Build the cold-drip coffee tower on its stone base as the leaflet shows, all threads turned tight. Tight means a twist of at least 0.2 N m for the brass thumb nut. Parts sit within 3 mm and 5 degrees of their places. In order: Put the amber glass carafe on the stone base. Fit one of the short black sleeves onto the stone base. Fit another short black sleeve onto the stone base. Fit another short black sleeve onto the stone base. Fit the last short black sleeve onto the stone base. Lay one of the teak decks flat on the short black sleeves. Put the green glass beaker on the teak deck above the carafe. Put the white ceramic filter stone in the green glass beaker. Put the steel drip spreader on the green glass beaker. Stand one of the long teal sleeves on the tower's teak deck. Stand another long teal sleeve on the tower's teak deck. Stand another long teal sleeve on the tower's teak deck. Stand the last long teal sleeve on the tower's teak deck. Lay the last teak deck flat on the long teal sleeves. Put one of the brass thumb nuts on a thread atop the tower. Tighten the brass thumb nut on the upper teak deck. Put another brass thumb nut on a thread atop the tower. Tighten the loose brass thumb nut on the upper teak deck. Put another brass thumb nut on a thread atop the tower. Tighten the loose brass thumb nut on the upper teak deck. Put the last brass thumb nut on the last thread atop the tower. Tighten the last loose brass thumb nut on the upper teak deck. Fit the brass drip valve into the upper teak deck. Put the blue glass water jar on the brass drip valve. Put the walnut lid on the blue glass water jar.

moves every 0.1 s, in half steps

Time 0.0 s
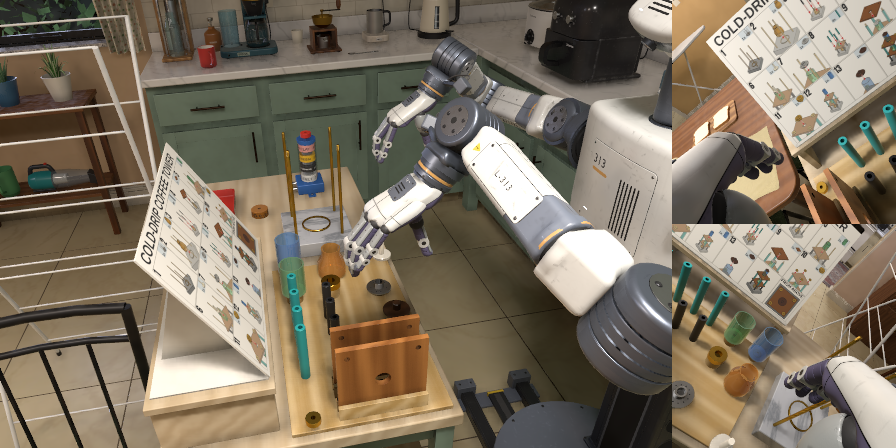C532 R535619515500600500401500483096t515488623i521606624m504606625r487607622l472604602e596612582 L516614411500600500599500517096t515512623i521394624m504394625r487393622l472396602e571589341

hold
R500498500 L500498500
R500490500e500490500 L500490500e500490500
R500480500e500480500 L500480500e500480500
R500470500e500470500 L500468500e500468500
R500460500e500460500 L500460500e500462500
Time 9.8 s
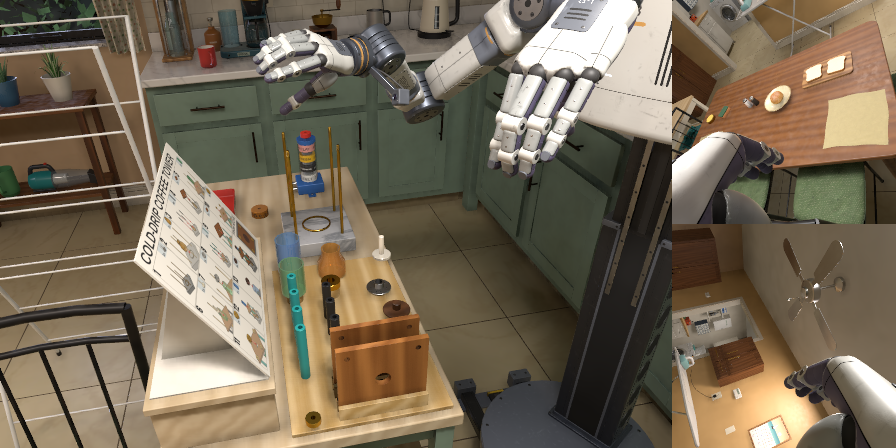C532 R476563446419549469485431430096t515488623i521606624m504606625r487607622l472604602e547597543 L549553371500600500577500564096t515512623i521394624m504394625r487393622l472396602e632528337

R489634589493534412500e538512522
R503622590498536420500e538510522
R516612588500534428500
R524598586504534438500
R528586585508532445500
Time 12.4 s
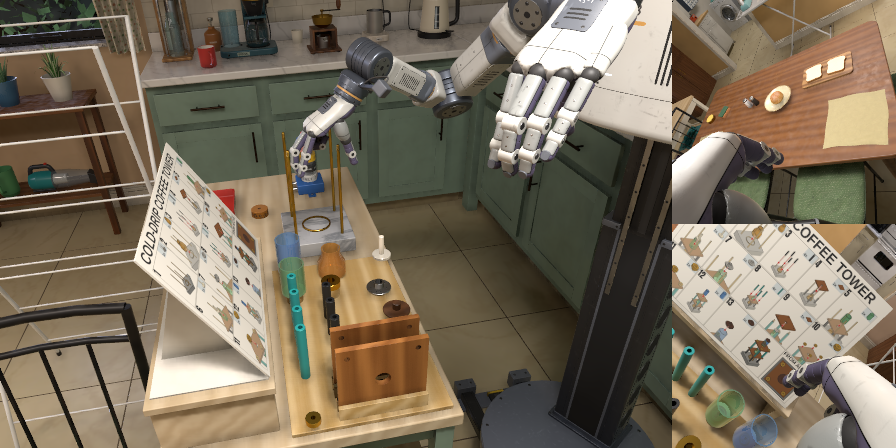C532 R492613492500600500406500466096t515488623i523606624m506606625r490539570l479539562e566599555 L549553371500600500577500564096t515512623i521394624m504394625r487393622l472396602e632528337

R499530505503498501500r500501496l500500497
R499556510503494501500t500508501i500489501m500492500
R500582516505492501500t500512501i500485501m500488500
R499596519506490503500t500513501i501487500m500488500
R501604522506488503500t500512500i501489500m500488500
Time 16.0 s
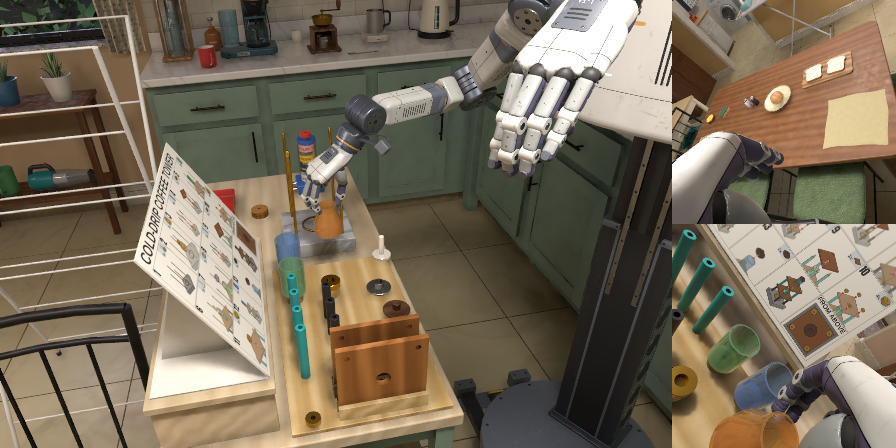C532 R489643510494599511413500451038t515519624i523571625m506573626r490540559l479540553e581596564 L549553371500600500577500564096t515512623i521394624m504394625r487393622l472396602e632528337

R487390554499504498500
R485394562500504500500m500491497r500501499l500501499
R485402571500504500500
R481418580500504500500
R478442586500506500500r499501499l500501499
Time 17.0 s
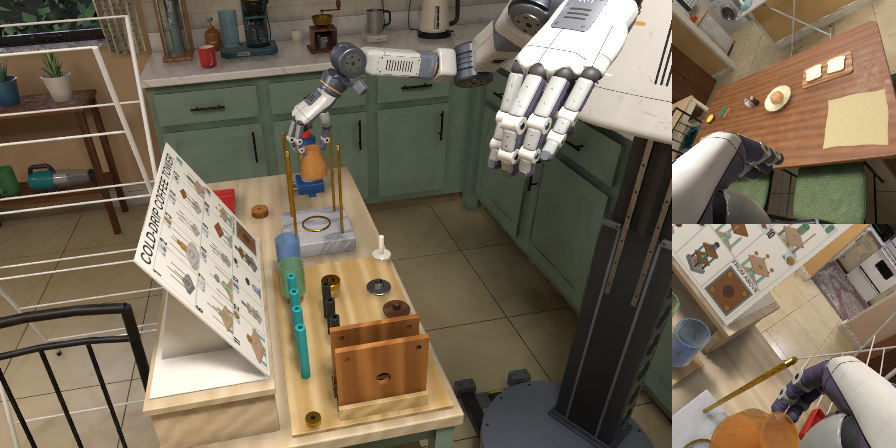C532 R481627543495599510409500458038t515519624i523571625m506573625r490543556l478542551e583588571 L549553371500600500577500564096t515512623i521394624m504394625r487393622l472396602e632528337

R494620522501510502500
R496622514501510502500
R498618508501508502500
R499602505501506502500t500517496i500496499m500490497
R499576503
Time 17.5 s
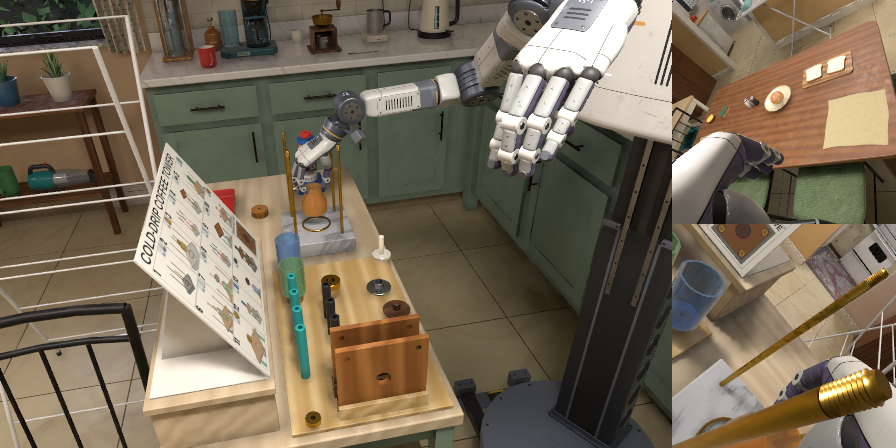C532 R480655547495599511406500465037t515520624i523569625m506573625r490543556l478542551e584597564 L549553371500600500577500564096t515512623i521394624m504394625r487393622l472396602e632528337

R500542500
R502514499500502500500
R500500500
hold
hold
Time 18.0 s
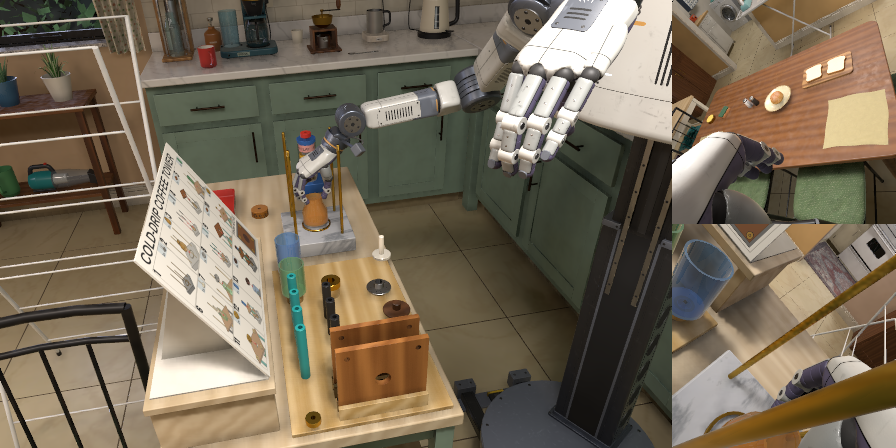C532 R480661547495599511406499466037t515520624i524570625m507574626r490543556l478542551e584599562 L549553371500600500577500564096t515512623i521394624m504394625r487393622l472396602e632528337

R497500499496500498500
R495504499491500492500
R495506499491500492500
R497510499
R500500500500500500500
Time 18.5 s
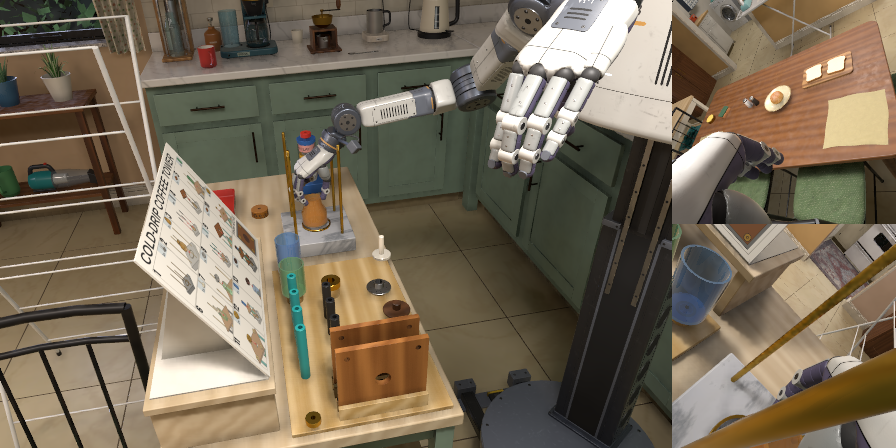C532 R479661546499600506406502466037t515520624i524570625m507573625r490543556l478542551e581598562 L549553371500600500577500564096t515512623i521394624m504394625r487393622l472396602e632528337

R501498502500500500500
hold
hold
hold
hold
hold
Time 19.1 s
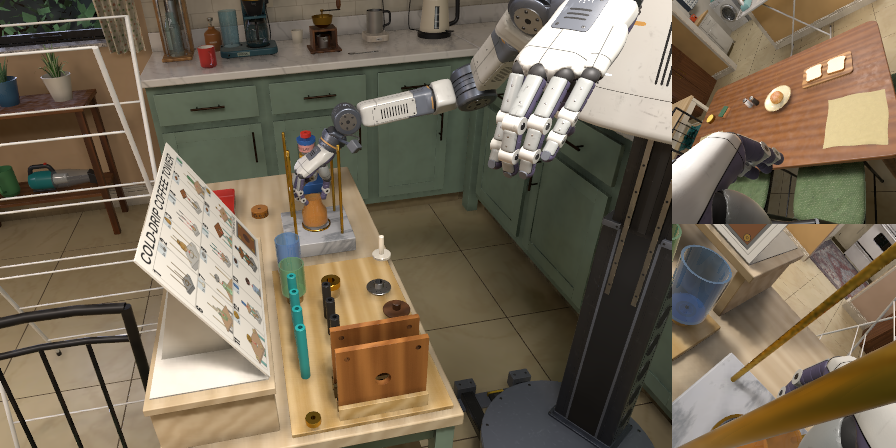C532 R479661547499600507406501466037t515520624i524569625m507574625r490543556l478542551e581598562 L549553371500600500577500564096t515512623i521394624m504394625r487393622l472396602e632528337

hold
R500500500499500498500
hold
hold
R502498496501500502500
R505496493505502504500
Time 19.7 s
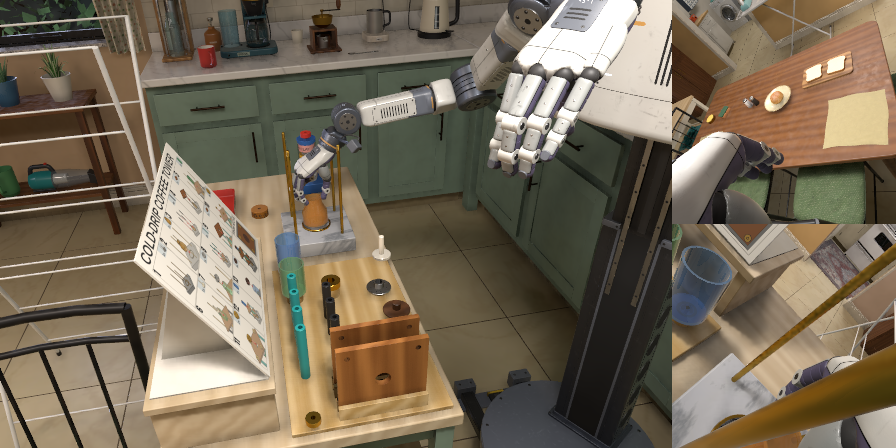C532 R479661546499600507406501466037t515520624i524570625m507574625r490543556l478542551e581598562 L549553371500600500577500564096t515512623i521394624m504394625r487393622l472396602e632528337

R506496490506502506500
R506498490505502504500
R504500495502502503500
hold
hold
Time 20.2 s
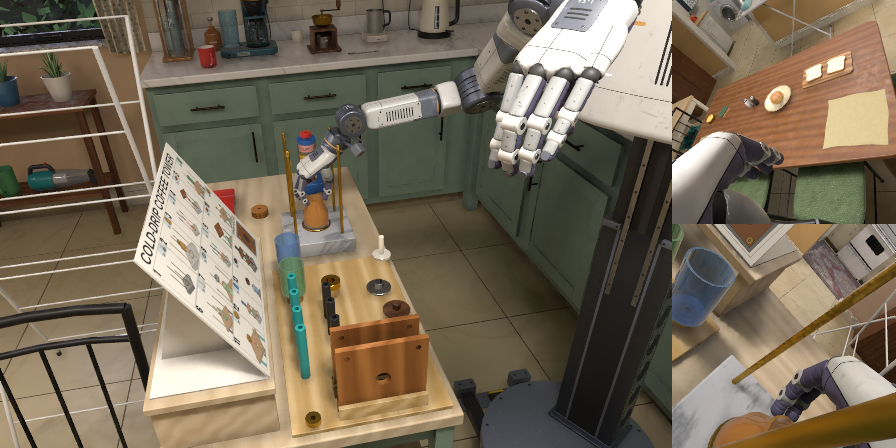C532 R480660545496599509405499468037t515520624i524570625m507574625r490543556l478542551e584599561 L549553371500600500577500564096t515512623i521394624m504394625r487393622l472396602e632528337

hold
R500500500503500501500
R502502499509500504500
R502504499509498504500
R502504499506500503500
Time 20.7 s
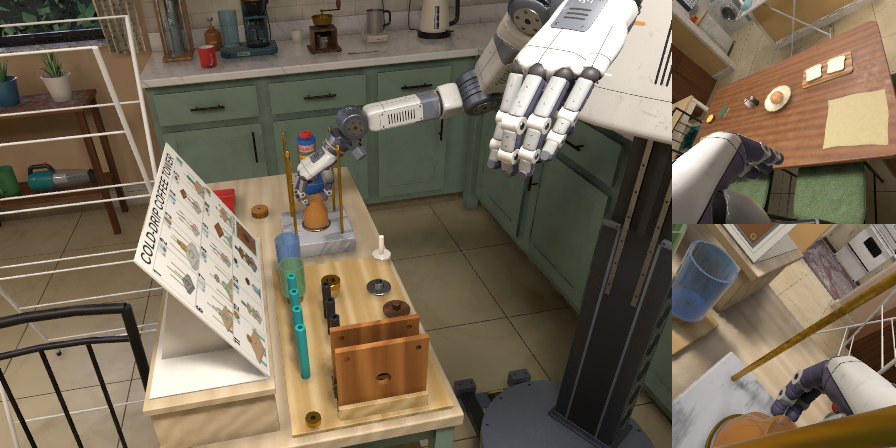C532 R480661545494599514406499467037t515520624i524570625m507574625r490543556l478542551e585600561 L549553371500600500577500564096t515512623i521394624m504394625r487393622l472396602e632528337

R500504500503500501500
R499506498
R499508498
R500510500
R500508500
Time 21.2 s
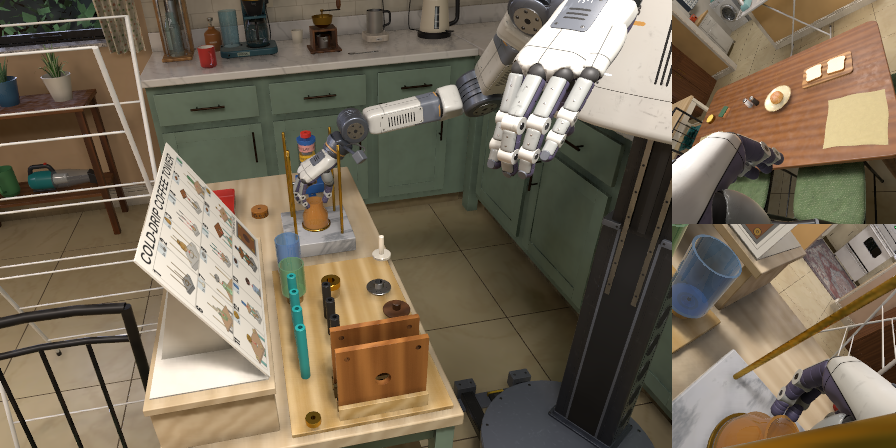C532 R480663545494599515405499467037t515520624i524570625m507574625r490543556l478542551e585601560 L549553371500600500577500564096t515512623i521394624m504394625r487393622l472396602e632528337

R500504500
R500500500
hold
hold
hold
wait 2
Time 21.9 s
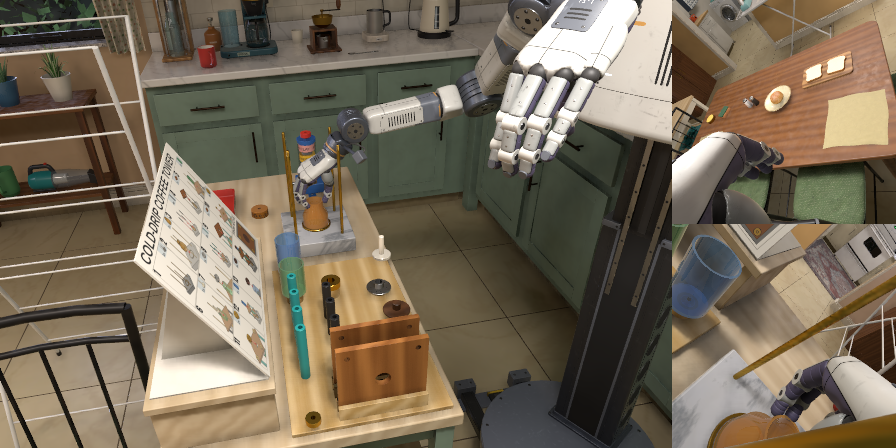C532 R480663545494599515405499467037t515520624i524570625m507574625r490543556l478542551e585601560 L549553371500600500577500564096t515512623i521394624m504394625r487393622l472396602e632528337

R500498500t500509499i500498500m500494498
Rt500501500i500499500m500499500
Rt500498500i500502500m500502500
Rt500496500i500504500m500504500
Rt500493500i500510500m500508500r500499502l500499501
Rm500506500r500497503l500498504
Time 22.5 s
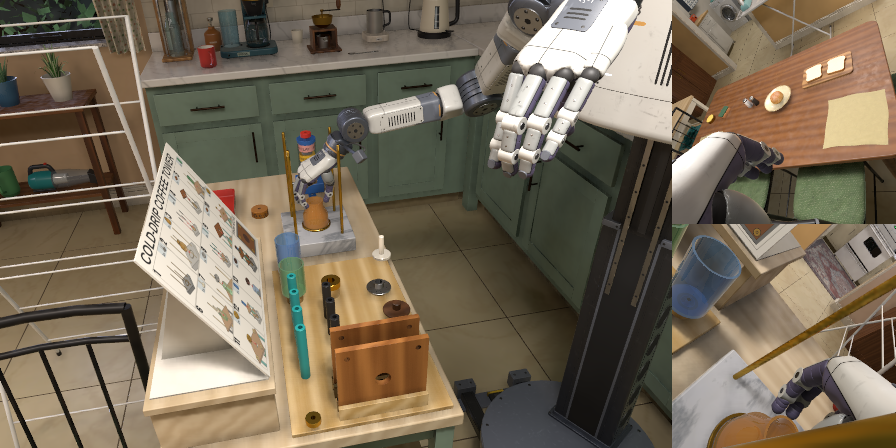C532 R480662545494599515405499467046t515515624i524575625m507579626r490543556l478542551e585601560 L549553371500600500577500564096t515512623i521394624m504394625r487393622l472396602e632528337

Rt500497500i500506500m500503500r500498506l501497504
R500496500r500499504l501499505
R500470500500496500500
R501440502500492500500t500508500i500494501m500494500r500500505l500500504
R500408504500484500500t500513500i500488501m500488500
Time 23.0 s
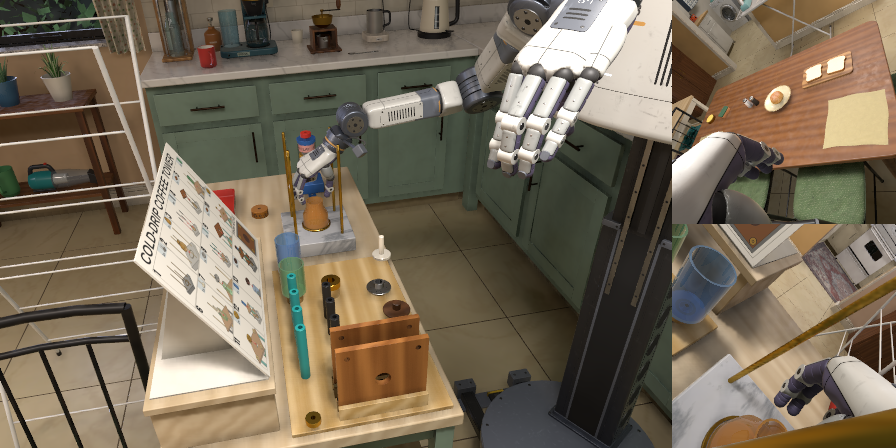C532 R480659545494599514406499466054t515512624i524580625m507581626r490541562l479539557e585598563 L549553371500600500577500564096t515512623i521394624m504394625r487393622l472396602e632528337

R502392508500478500500t500512500i500488500m500487500
R501378506500474500500t500501500i500498500m500498500
R504378502500474500500t500506499i499496499m499497499r500500499l501500499
R505380493499474498500t500503500i500497500m500497500r500499500l501500500
R506386478499476498500m500495500r500500501
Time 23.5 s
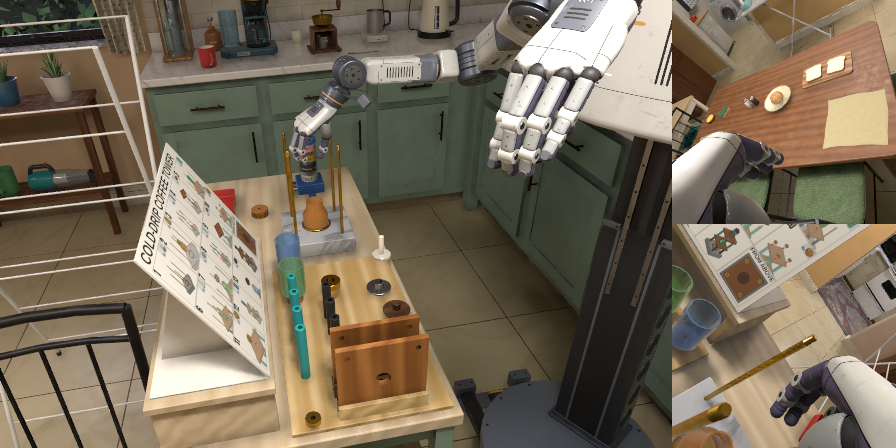C532 R481629546491599513415499447027t515526624i524567625m506569625r490540565l479539559e584585573 L549553371500600500577500564096t515512623i521394624m504394625r487393622l472396602e632528337

R507402452499476498500t500502500m500498500r500500501
R511426427499478498500t501509498i499495499m500495498r500501498l500500499
R511460403498478497500t500501500i499500500m500499500r500500499l500500501
R511490390498478497500i500501500m500501500l500500501
R509516384498478497500m500502501r500500501l500500501
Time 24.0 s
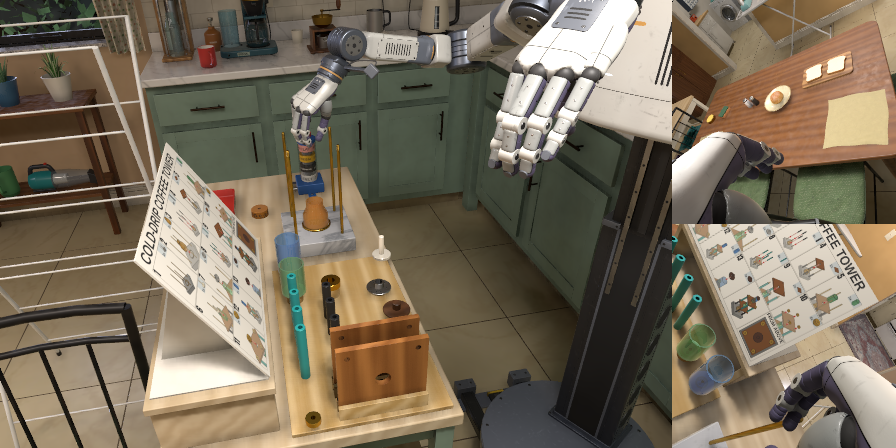C532 R483613527490599510427500432021t515529624i523565625m506565625r490540565l479539560e577579574 L549553371500600500577500564096t515512623i521394624m504394625r487393622l472396602e632528337

R510534386496480498500
R511546387495480496500t500499500
R509552391495482496500e445492485
R508558394495482496500
R506564398495484496500
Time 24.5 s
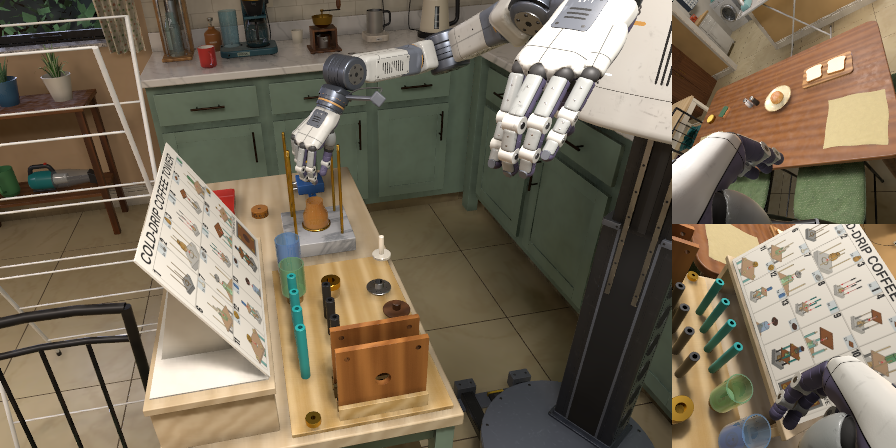C532 R486624500492599506439500421024t515528624i524566625m506566625r490540566l479539560e564578571 L549553371500600500577500564096t515512623i521394624m504394625r487393622l472396602e632528337

R505568400495486496500
R506572402495488496500
R506578406495488496500
R506582409494490494500e469566435
R504588415494492494500
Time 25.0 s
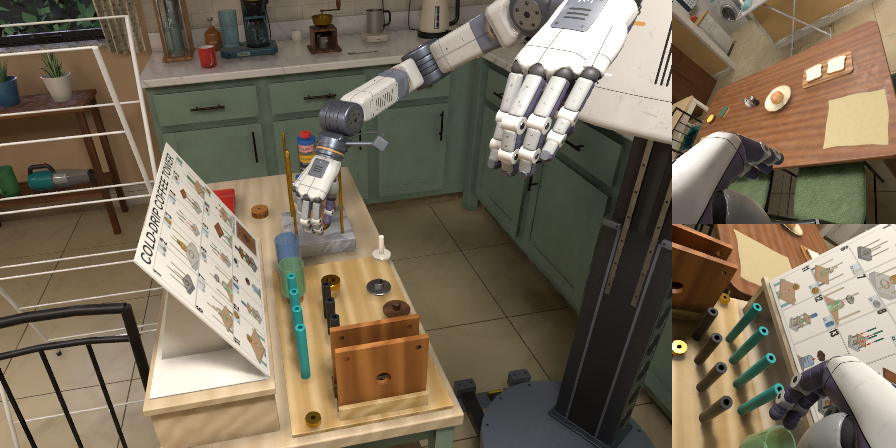C532 R487642477496600503448500415024t515527624i524566625m506566625r490540566l479539560e552585560 L549553371500600500577500564096t515512623i521394624m504394625r487393622l472396602e632528337

R504590422496496493500
R504584442497498495500
R502570464
R503544485
hold
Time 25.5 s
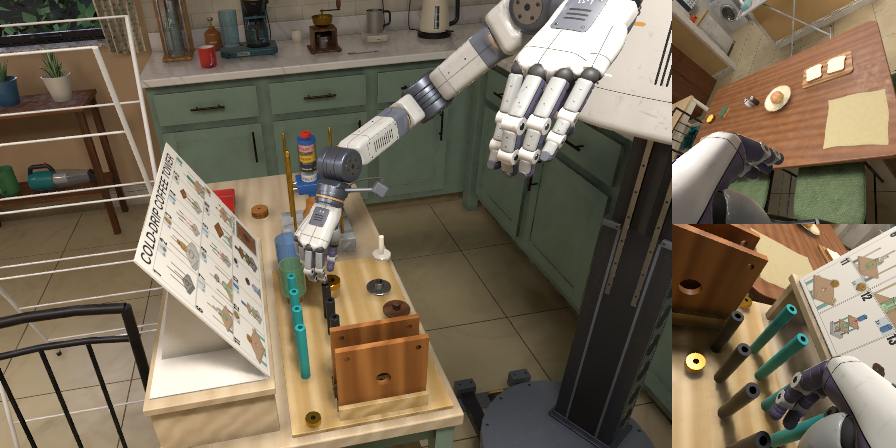C532 R488660464500600501450501413024t515527624i524566625m506566625r490540566l479539560e551598547 L549553371500600500577500564096t515512623i521394624m504394625r487393622l472396602e632528337

hold
hold
R500500500
R498508501
R498522501499500498500
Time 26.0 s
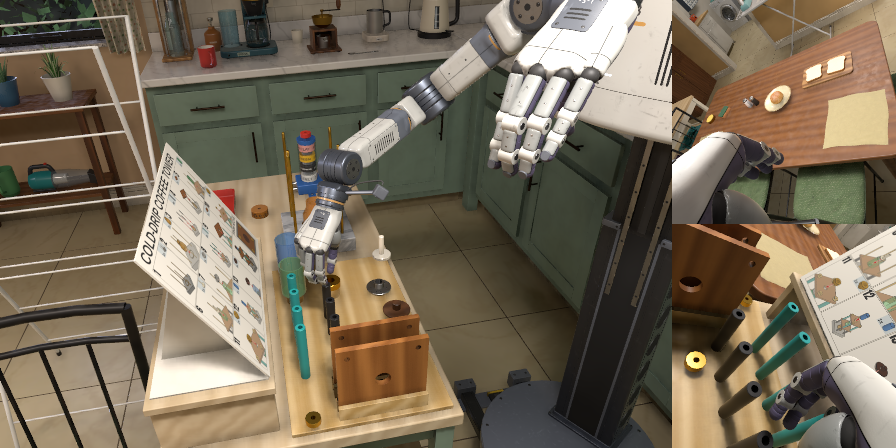C532 R488661464500600500450500414024t515527624i524566625m506566625r490540566l479539560e551598547 L549553371500600500577500564096t515512623i521394624m504394625r487393622l472396602e632528337

R501532502t500504500i500495500m500495500
R501536502
R500528500t500504500i500495500m500495500
Rt500504500i500495500m500494500
Ri500495500
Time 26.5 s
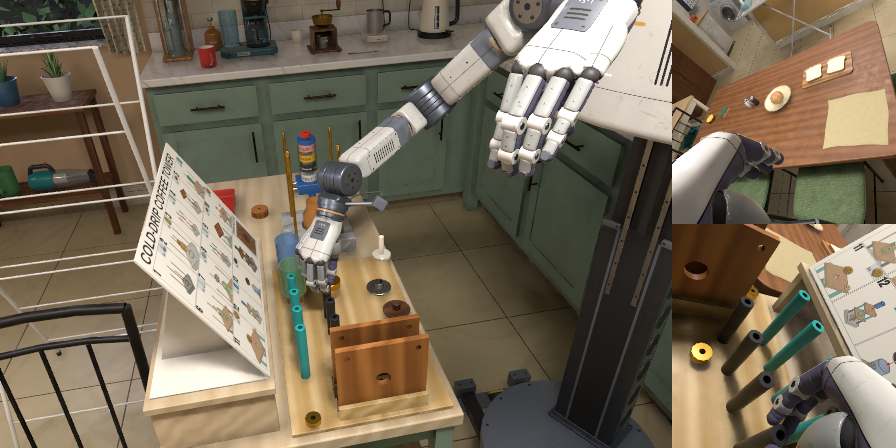C532 R488668464500600500450500414014t515531624i524560626m506560626r490540566l479539560e552601544 L549553371500600500577500564096t515512623i521394624m504394625r487393622l472396602e632528337

Rt500499500i500498500m500499500
Rt501509497i499497498m500497497r500500499l500500499
R498498501t502518494i498493497m499493496r500500497l501500497
R498476501t502524491i498490496m499490495
R500448500t502521492r500500497l501501497
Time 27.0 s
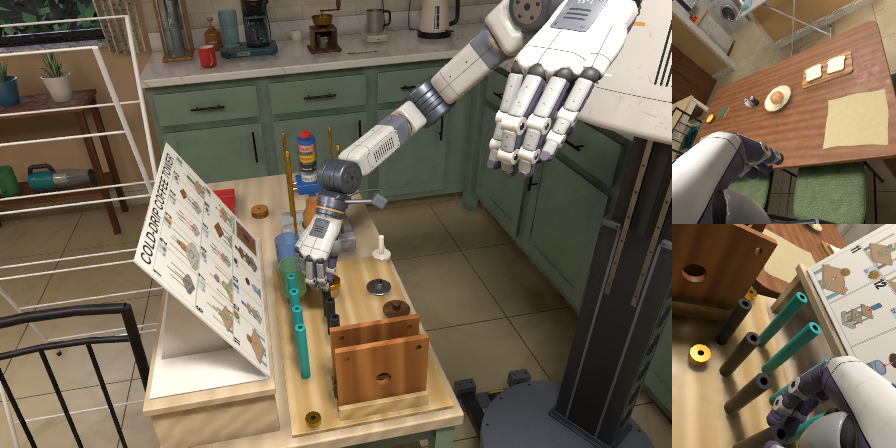C532 R488665464500600500450500414009t516535623i524559625m506559625r490540563l479539557e552600545 L549553371500600500577500564096t515512623i521394624m504394625r487393622l472396602e632528337

R501424502i498489496m500490496r500500497l501500497
R502410508500504500500t501519493
R501400525500508500500r500500497l500500498
R499396547501512502500e502444556
R498402573501514502500t500519493r500501497l500500498e513434566
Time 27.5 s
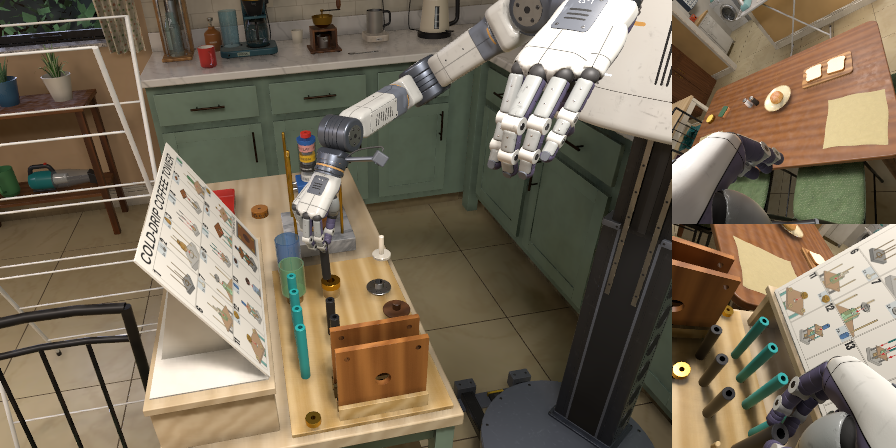C532 R488642470499600500445500417009t516535623i524559625m506559625r490540559l479540554e550590554 L549553371500600500577500564096t515512623i521394624m504394625r487393622l472396602e632528337

R499410586500516500500e524432569
R497422596502518499500l500501498e535438565
R493428601502520499500r499501498e547458554
R489434605502520499500
R487438609500520500500
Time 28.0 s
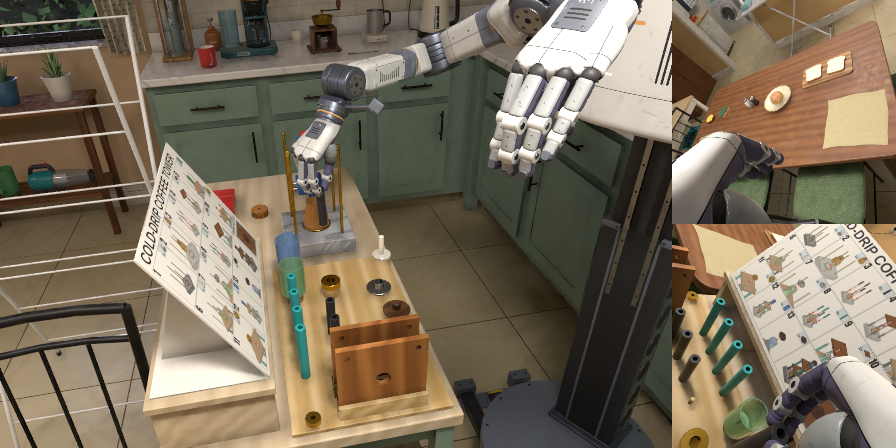C532 R487624494499600501432500426009t516535623i524559625m506559625r490542556l479540552e560578569 L549553371500600500577500564096t515512623i521394624m504394625r487393622l472396602e632528337

R481440612500520500500r500502499l500501499
R480444613502520499500
R476446615502520499500
R473450614502522499500
R468450613500522500500
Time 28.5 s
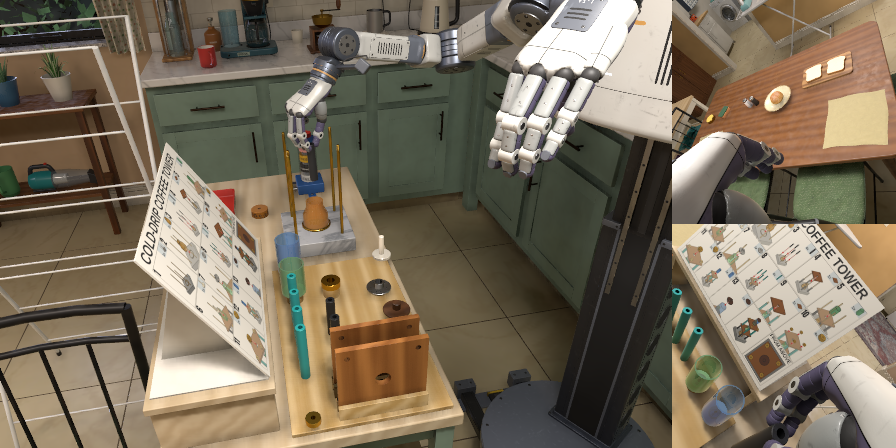C532 R482612519500600501422500438009t516535623i524559625m506559625r490543556l478541551e571578573 L549553371500600500577500564096t515512623i521394624m504394625r487393622l472396602e632528337

R465452612500520500500
R460452611499518498500
R454454609501518497500
R447456604499518498500t499518493e471470505
R444460599500516500500e463466503
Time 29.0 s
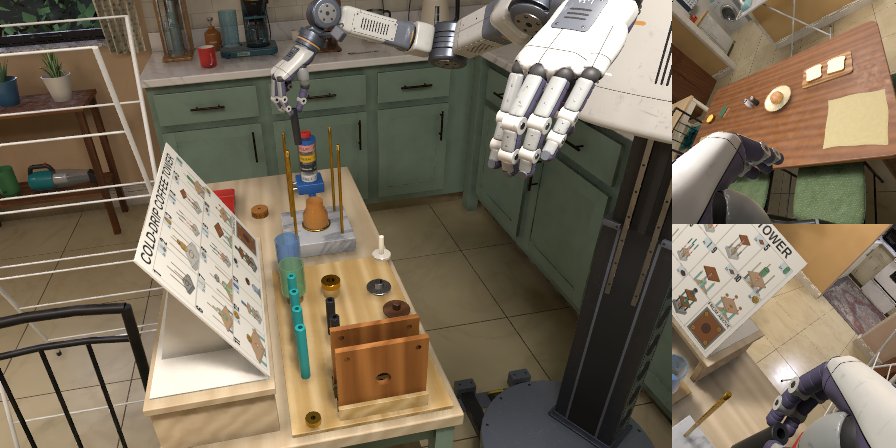C532 R472600546501600499413500451009t516535623i524559625m506559625r490543556l478541551e568575574 L549553371500600500577500564096t515512623i521394624m504394625r487393622l472396602e632528337

R445468585500514500500e459466501
R450476566500510500500e461470497
R468488537500506500500
hold
hold
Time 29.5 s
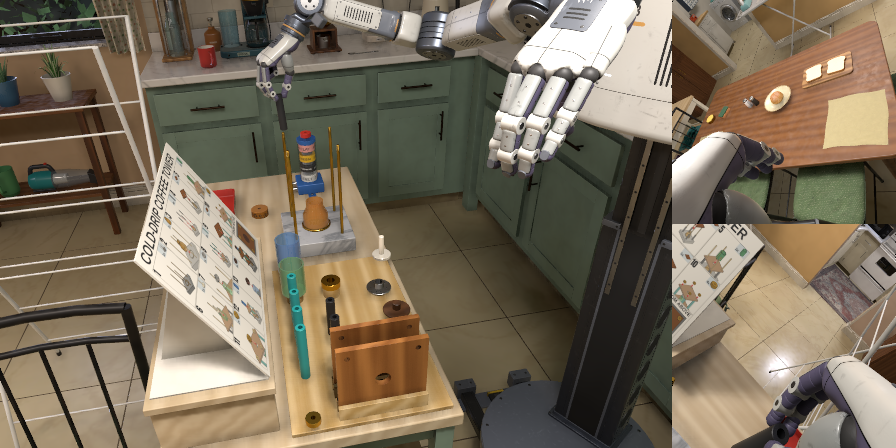C532 R462595559501600499409500458009t515535623i524559625m506559625r490543556l478541551e561569574 L549553371500600500577500564096t515512623i521394624m504394625r487393622l472396602e632528337

hold
R500500500
R500504500502500503500
R503508501502500508500
R504512500502500511500
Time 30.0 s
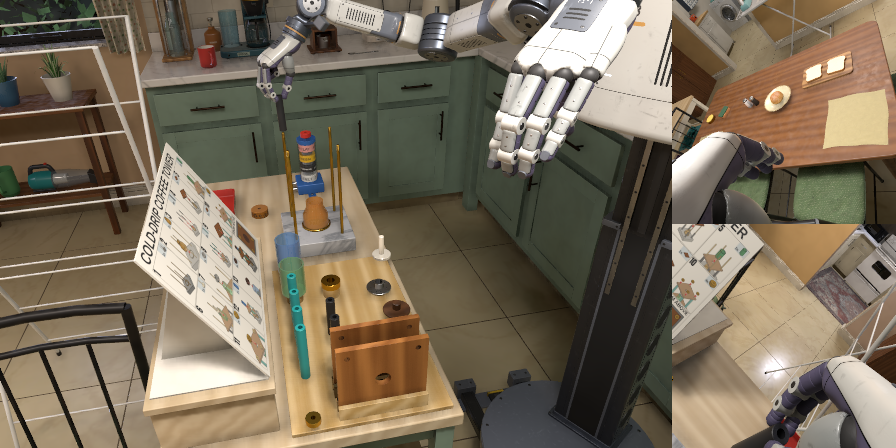C532 R463596559498600500409498458009t515535623i524559625m506559625r490543556l478541551e562570574 L549553371500600500577500564096t515512623i521394624m504394625r487393622l472396602e632528337

R504512500
R500512500
R500512500500502500500
R500514500500510500500
R500514500500522500500
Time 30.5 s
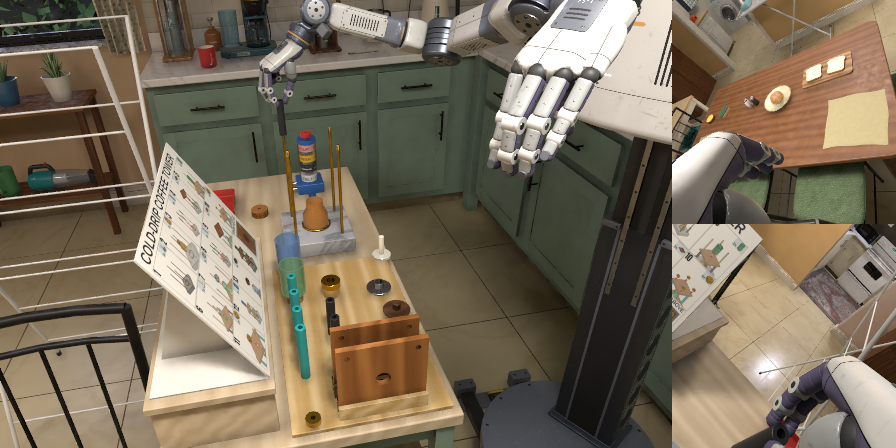C532 R463599559496600500408496461009t515535623i524559625m506559625r490543556l478541551e564573574 L549553371500600500577500564096t515512623i521394624m504394625r487393622l472396602e632528337

R500512500500530500500
R502512499500534500500
R502510499501530502500
R500506500501520502500
hold
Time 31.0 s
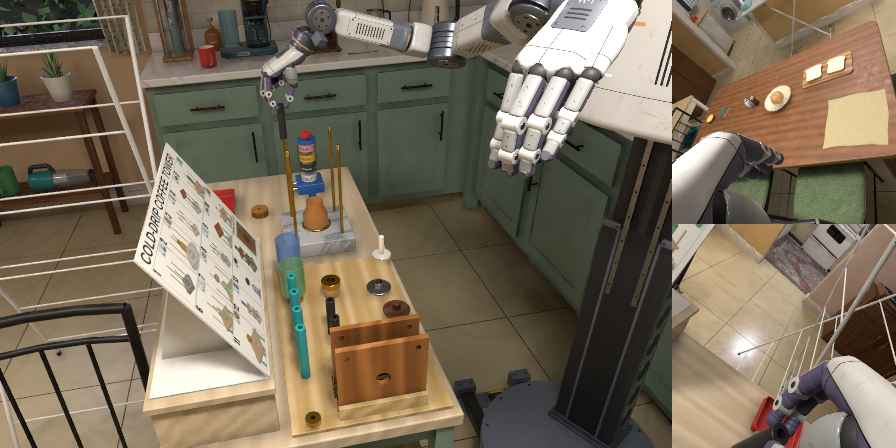C532 R463601559495600501402495482009t515535623i524559625m506559625r490543556l478541551e567575574 L549553371500600500577500564096t515512623i521394624m504394625r487393622l472396602e632528337

hold
hold
R500526500497498499500
R500552500492498498500
R500574504484500496500e508520493
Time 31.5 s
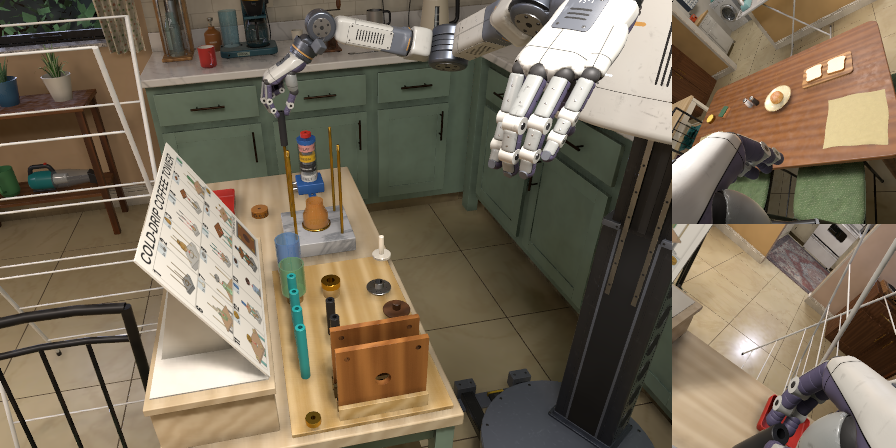C532 R463608559496600498402496482009t515535623i524559625m506559625r490543556l478541551e568577573 L549553371500600500577500564096t515512623i521394624m504394625r487393622l472396602e632528337

R499576505475500496500t499518494m499489495e506522490
R500578507469500495500
R499574505469500495500
R500576504469500495500
R500580504472500495500
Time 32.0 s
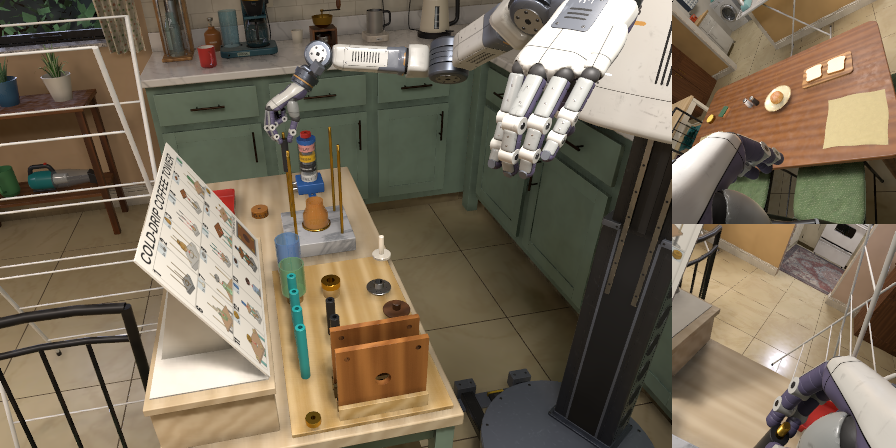C532 R463626560501597474401496483010t514534624i524558625m505559625r490543556l478541551e567583569 L549553371500600500577500564096t515512623i521394624m504394625r487393622l472396602e632528337

R500586504477500497500
R499590503486500496500
R501592502
R500590500497500499500
R502590499
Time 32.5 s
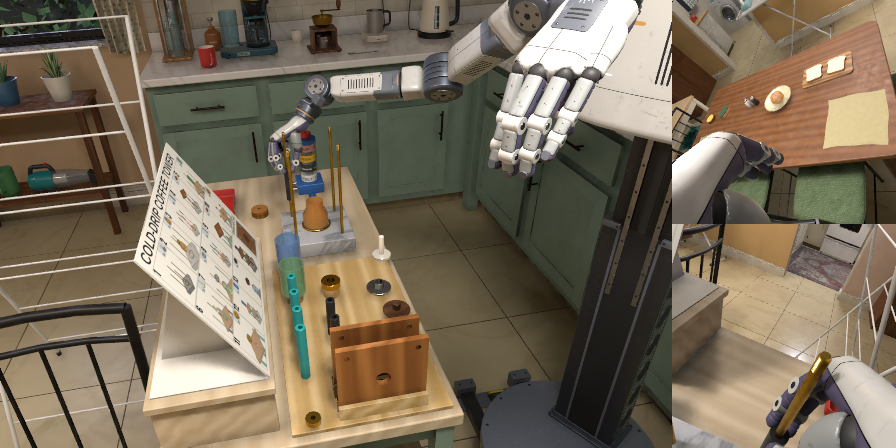C532 R463648560502594466401496484010t514534624i524558625m505559625r490543556l478541551e563591562 L549553371500600500577500564096t515512623i521394624m504394625r487393622l472396602e632528337

R500582500
R500562500
R500540500t501515495i498492497m500491496
R502518499t500505499i499497499m500497499
R500508500t500499500i500501500m500501500
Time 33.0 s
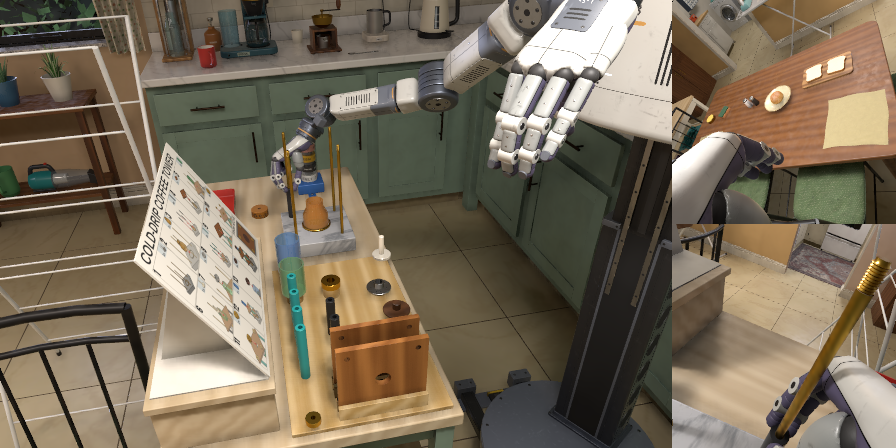C532 R463659560502594466401496484011t513533624i524559625m505559625r490543556l478541551e559595556 L549553371500600500577500564096t515512623i521394624m504394625r487393622l472396602e632528337

R500502500t500497500i500503500m500503500
Rt500495500i500505500m500505500
Rt501493500i500508500m501508500r500498504l500499504
Rt501495500m501506500l500499503
Rt501498500i500503500m501503500r500498507l501498505
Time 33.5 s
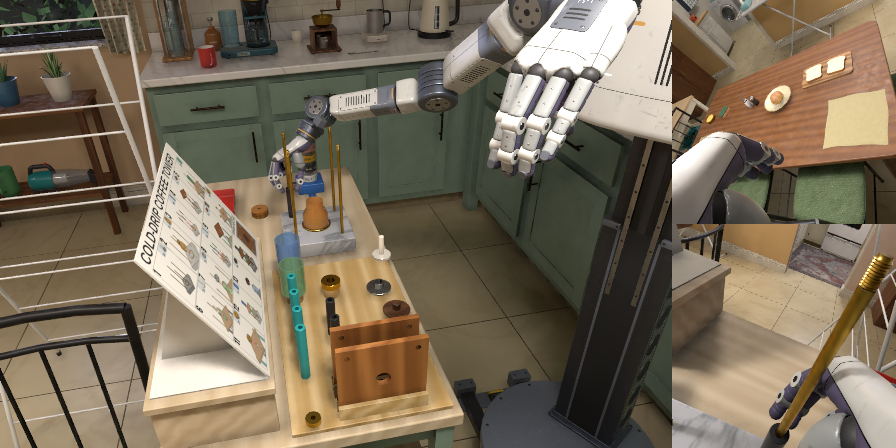C532 R463660560502594465401496484026t514526624i524567625m506567625r490542559l478540553e559595556 L549553371500600500577500564096t515512623i521394624m504394625r487393622l472396602e632528337

R501482502t501500500r500499504l500500503
R501454502r500500504l500500503
R500420500r500500502l500500503
R500396500r500500502l500500502
R500380500r500500502l501500501e524458546
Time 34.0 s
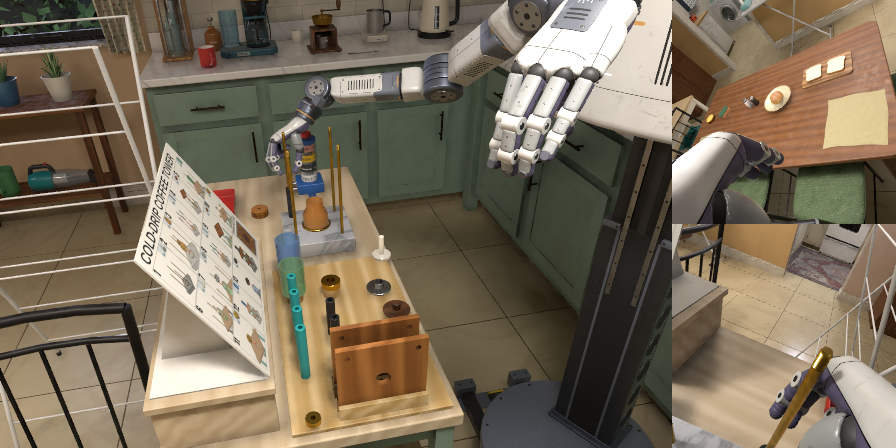C532 R463643560502594466401496484026t515526624i524567625m506568625r490541565l478540558e563591561 L549553371500600500577500564096t515512623i521394624m504394625r487393622l472396602e632528337

R500376500l501500501e518454543
R499378498r500499501e509454536
R499380498l500499501
R501402490
R502430476
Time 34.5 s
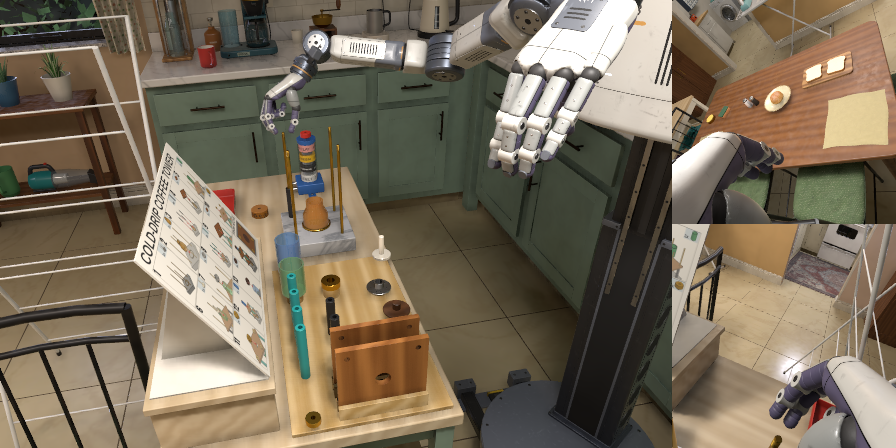C532 R463616559502594466401496484026t515526624i524567625m506568625r490540566l478539560e565581570 L549553371500600500577500564096t515512623i521394624m504394625r487393622l472396602e632528337

R505462449500502500500t500502500i500499500m500499500
R509478414500504500500t501507499i499497499m500497499r500501498l501500498
R514490388499504498500t500502500i500499500m500499500r500501500l501500500
R518496379501504497500t500499500r500500501e511504503
R520502378502502499500l500500501e505502501
